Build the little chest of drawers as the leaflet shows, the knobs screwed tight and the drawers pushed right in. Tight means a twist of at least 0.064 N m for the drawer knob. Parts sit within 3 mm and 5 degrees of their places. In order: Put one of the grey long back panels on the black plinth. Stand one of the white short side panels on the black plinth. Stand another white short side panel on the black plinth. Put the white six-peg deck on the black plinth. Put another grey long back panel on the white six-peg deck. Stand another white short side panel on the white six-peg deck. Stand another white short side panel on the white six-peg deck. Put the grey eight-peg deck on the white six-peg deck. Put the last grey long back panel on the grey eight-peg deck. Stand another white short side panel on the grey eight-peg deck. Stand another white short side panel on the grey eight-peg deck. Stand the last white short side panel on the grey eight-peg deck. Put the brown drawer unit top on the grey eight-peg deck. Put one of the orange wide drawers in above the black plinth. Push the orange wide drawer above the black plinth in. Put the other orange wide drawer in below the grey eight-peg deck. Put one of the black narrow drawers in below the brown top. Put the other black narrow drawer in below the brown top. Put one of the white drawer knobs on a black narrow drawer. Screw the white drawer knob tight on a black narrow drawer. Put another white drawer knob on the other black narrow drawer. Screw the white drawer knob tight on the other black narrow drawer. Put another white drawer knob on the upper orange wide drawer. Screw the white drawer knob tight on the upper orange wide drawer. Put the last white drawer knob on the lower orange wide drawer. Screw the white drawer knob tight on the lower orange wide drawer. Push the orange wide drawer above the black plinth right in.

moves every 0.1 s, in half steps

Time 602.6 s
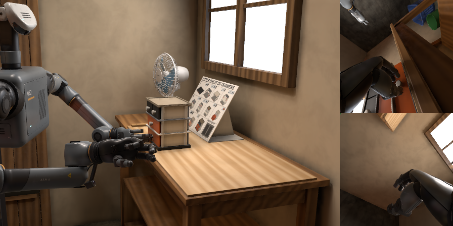C512 R481573477552488416583485554050t517514624i527580625m506580625r487540567e374569442 L474610655595499532469525592025t516474624i525432625m506433625r487460566e361557693

L500500498404500469500i500501500
L500500498405500467500
L502500498409500468500
L506500501422500473500
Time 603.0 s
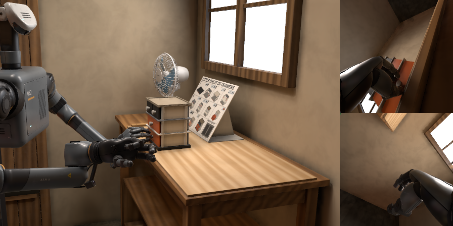C512 R481573477552488416583485554050t517514624i527580625m506580625r487540567e374569442 L474610655595499532483584551024t516474624i525433625m506433625r487460566e361579685

L513500505439500480500
L513500505466500488500
L510502502t501501500
L508502502498498500500t502502500
